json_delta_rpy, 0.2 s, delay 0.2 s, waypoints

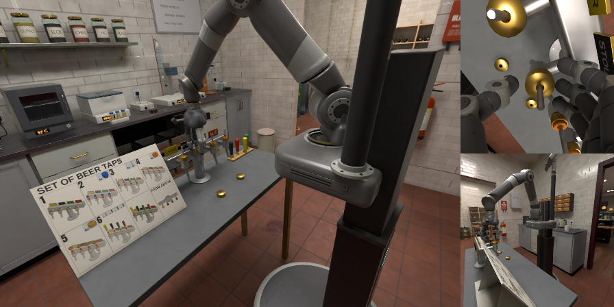R 571 142 1016, 1 0 -100, 93 -37 1, 49, tips 0 -37 176, 30 34 178, 0 35 178, -30 34 178. Base. Camera -190 668 1392, 66 -62 -42, -70 -71 -6

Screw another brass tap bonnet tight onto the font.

{"arm": {"position": {"x": 0.1, "y": -1.3, "z": -0.1}, "rotation": {"roll": -0.3, "pitch": 0.4, "yaw": 26.5}, "thumb": {"thumb_x": 0.0, "thumb_y": -0.3, "thumb_z": -0.5}, "index": {"index_x": 0.0, "index_y": 0.3, "index_z": 0.1}, "middle": {"middle_x": 0.0, "middle_y": 0.5, "middle_z": -0.1}, "ring": {"ring_x": 0.0, "ring_y": -0.6, "ring_z": -0.6}}}
